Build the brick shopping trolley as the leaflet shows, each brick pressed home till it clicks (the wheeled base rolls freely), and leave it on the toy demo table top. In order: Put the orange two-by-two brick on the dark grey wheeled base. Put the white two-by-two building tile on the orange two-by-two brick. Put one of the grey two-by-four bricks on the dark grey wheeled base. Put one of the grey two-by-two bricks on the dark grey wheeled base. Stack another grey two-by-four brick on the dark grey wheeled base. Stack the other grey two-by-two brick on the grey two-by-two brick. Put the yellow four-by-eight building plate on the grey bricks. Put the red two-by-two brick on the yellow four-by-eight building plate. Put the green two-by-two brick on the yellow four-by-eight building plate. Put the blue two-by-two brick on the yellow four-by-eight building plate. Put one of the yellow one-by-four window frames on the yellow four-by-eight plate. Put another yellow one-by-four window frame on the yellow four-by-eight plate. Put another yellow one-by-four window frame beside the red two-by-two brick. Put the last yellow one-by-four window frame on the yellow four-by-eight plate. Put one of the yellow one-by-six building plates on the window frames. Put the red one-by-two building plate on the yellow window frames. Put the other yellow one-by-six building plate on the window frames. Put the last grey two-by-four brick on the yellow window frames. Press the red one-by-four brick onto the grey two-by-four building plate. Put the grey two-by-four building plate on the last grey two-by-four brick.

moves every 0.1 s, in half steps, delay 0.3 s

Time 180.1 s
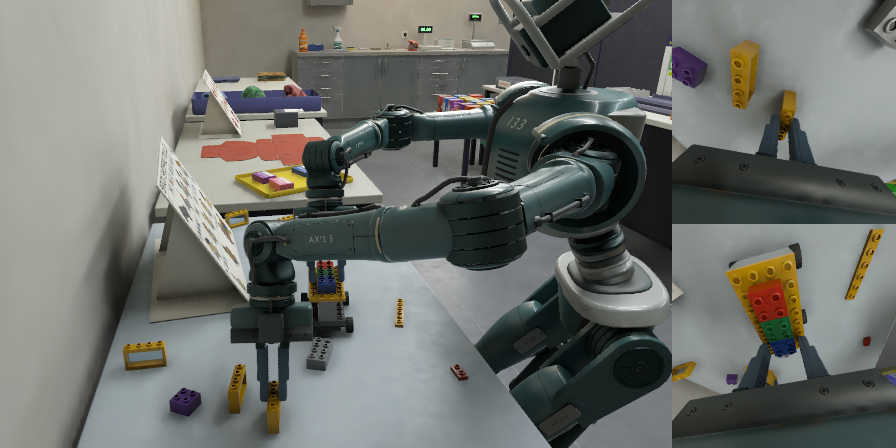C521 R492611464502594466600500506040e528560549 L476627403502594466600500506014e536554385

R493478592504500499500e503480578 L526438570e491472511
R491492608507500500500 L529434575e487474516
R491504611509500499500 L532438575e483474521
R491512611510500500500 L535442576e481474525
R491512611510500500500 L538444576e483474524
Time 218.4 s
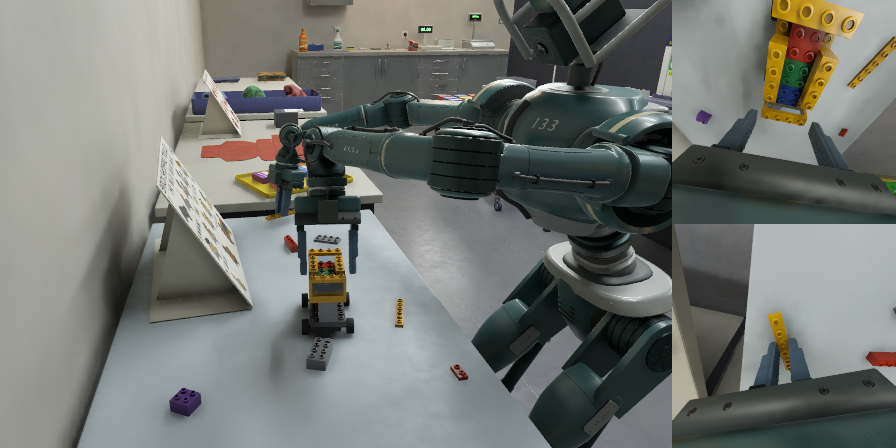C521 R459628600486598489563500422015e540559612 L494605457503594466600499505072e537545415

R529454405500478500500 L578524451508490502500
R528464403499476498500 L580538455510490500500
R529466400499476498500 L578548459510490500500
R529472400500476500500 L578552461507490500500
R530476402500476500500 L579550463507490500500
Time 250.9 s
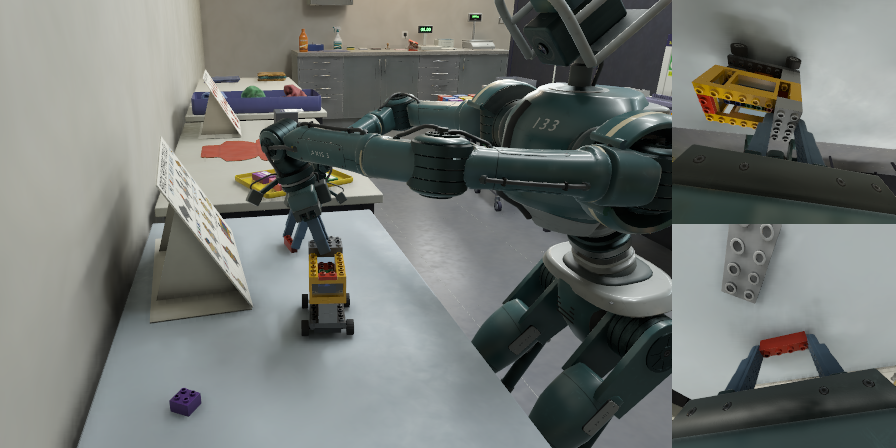C521 R468631556467594487536500407062e540561612 L492605482534594502496499600030e533551436

hold
hold
hold
hold
hold
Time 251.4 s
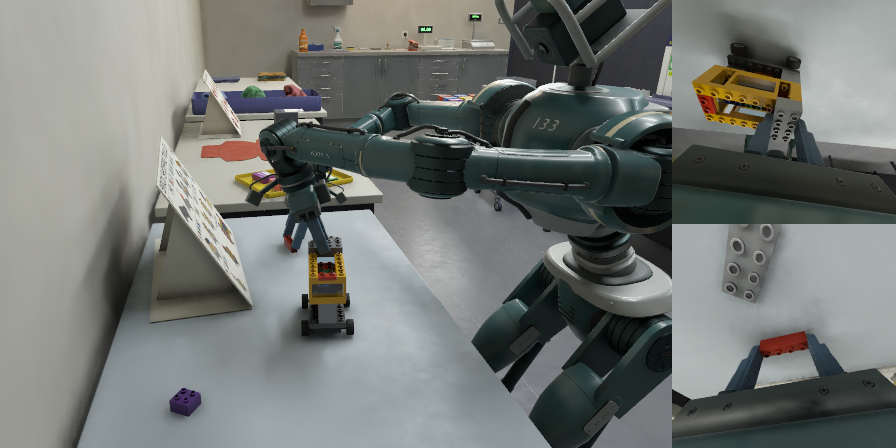C521 R468631556467594487536500407062e540561612 L492605482534594503496498600030e533551436

hold
hold
hold
hold
hold
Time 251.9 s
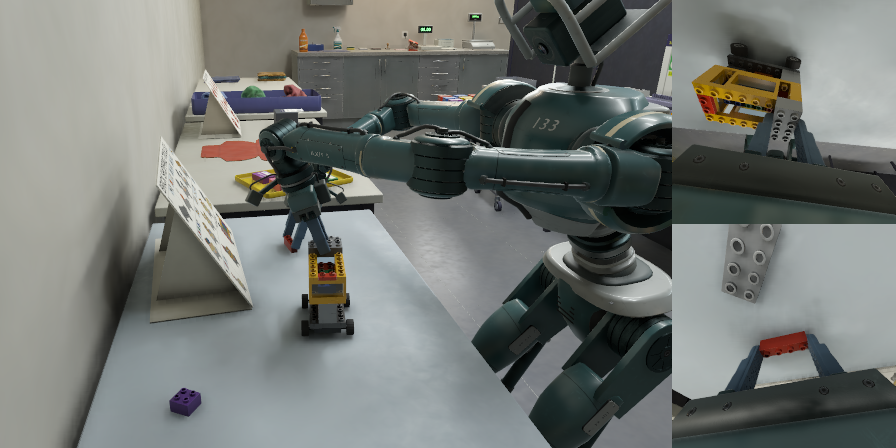C521 R468631556467594487536500407062e540561612 L492605482534594503496498600030e533551436

hold
L500506500
L500504500
L500502500
L500500500500500500510
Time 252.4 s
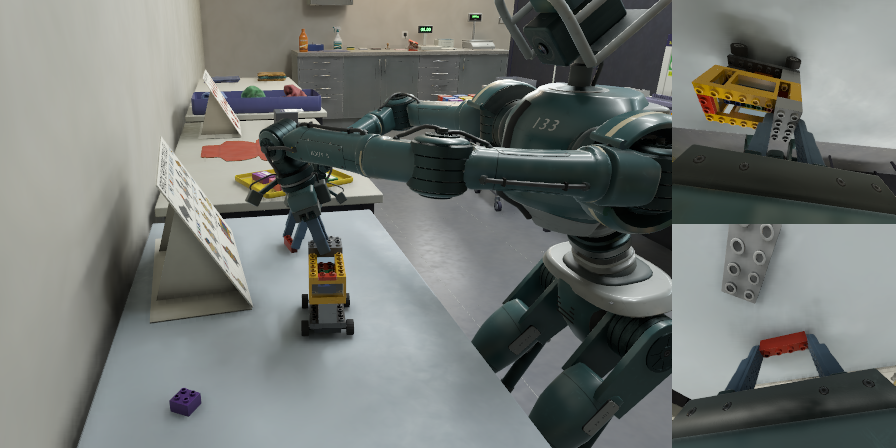C521 R468631556467594487536500407062e540561612 L492605482534594503496498600030e533551436

hold
hold
hold
R501504502 L500498500
R501494502 L500486500
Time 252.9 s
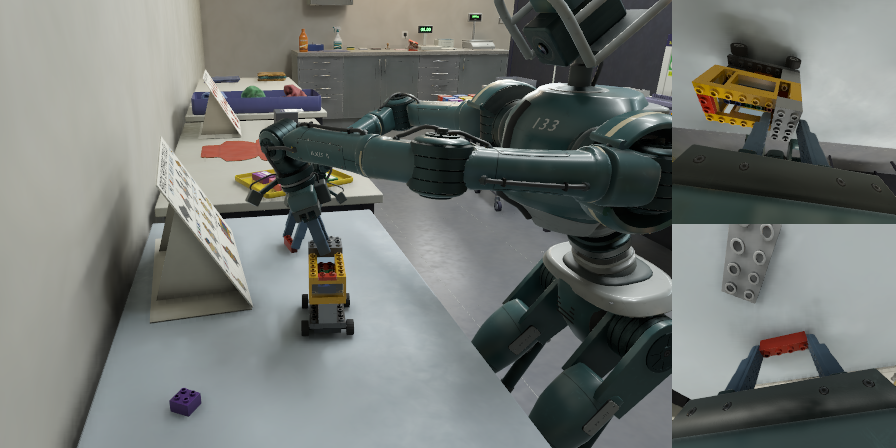C521 R468631556467594487536500407062e540561612 L492605482534594503496498600040e533551436

R505478504501494497500 L499474498
R520458511500472500500 L503468491
R540452523500448500500 L508468480499500503532e506474469
R560464534500426500500 L515468458500500507500
R572480541498416501500 L521470435500500510500
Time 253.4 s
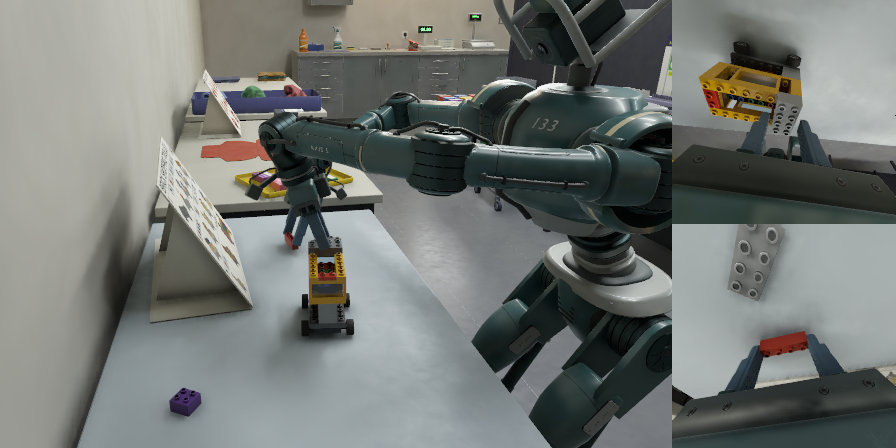C521 R469628556469594486540500408062e540560612 L492601482534594503496498600040e533550436

R573502542498416501500 L518478413499500516500
R565520538500424500500 L512488404497500521500
R542528527500450500500 L506504399497500521500e544488397
R522524514500478500500 L503518401499500520500e546494408
R509516506 L500536408497500521500
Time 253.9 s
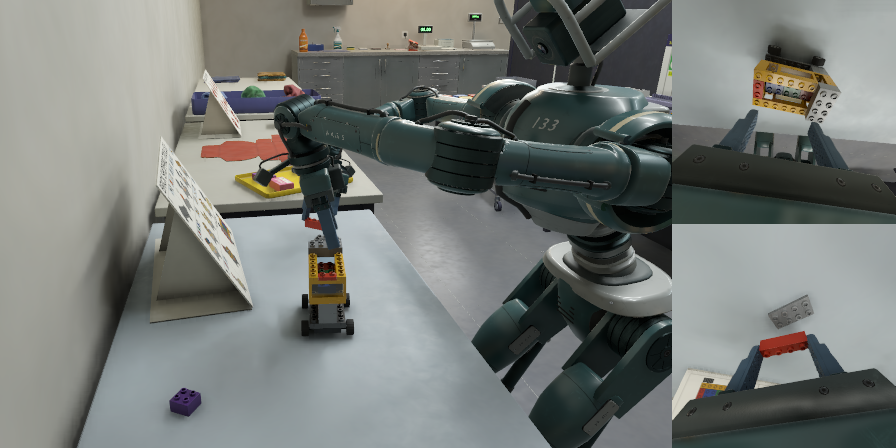C521 R486623566484594469589500455062e556558622 L496593466524597502496499600072e537543417

L502552418497500521500
R500502500 L507564439500500517500
L508566463499500513500
L508554483
L507536493499500503500
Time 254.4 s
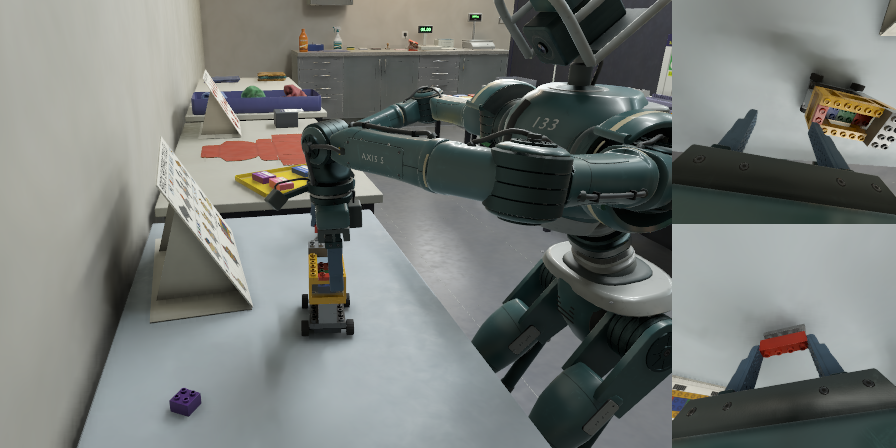C521 R491627569490594467595500470062e560558624 L497602441505600500496500600072e549544393

L503516498
L502506499
hold
hold
hold
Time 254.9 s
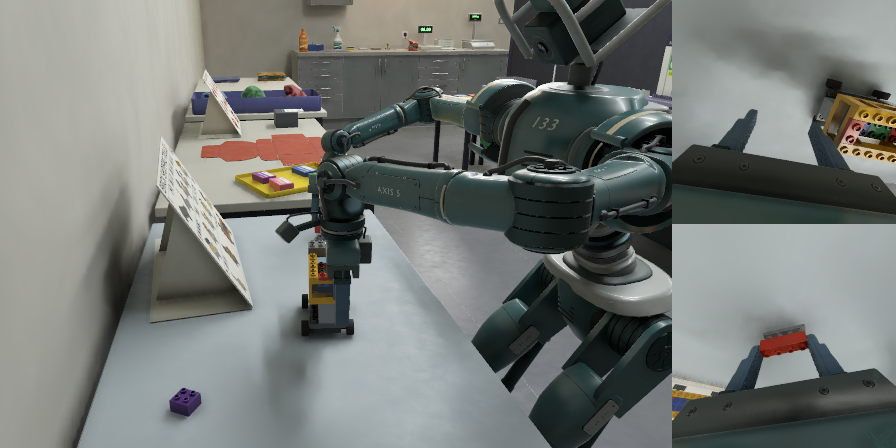C521 R491627569489594467595500470062e560558624 L499612438500600500496500600072e554550387

hold
hold
L498498501
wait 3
R503502498502500499500
R504506495
R504510495
R502508499
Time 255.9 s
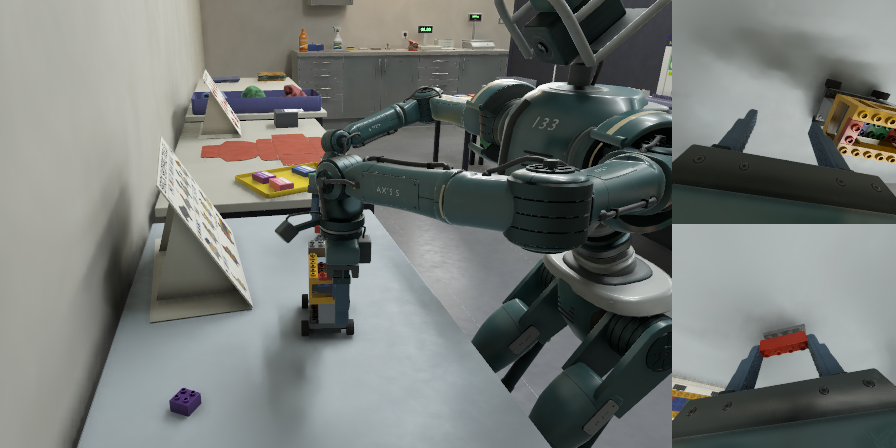C521 R491627569489594467595500470062e560558624 L499612438500600500496500600072e554550387

R501506502
R501506504
R500510500
R499516498
R499522498
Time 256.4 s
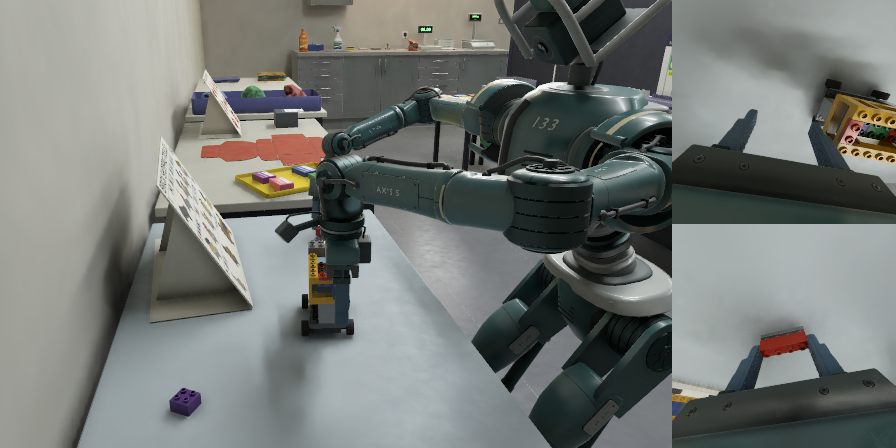C521 R491629569490594468595500470062e560559623 L499612438500600500496500600072e554550387

R499526498499500498500 L498502501
R499524498502500499500
R499524496506500498500
hold
R499526496500500500500
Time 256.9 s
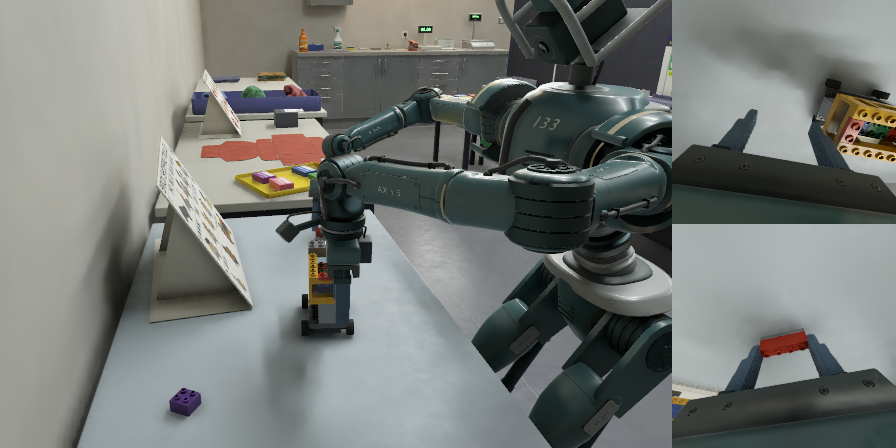C521 R491630569490594467595500470062e559559623 L499612438500600500496500600072e554550387

hold
hold
R499518498
R499510498
R500506500
